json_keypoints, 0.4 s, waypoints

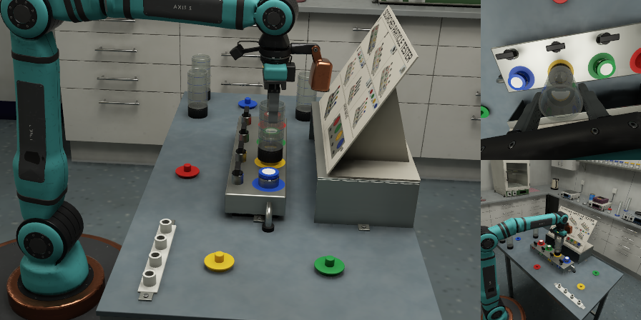R 584 239 185, 0 0 -100, -59 81 0, 57. Base. Camera 1332 -956 753, -51 74 -44, 81 58 2
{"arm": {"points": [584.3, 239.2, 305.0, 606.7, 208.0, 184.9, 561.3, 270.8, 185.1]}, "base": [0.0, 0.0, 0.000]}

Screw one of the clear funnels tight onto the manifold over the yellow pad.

{"arm": {"points": [583.7, 240.2, 303.6, 571.4, 208.3, 183.8, 596.7, 270.7, 183.5]}, "base": [0.0, 0.1, 0.000]}
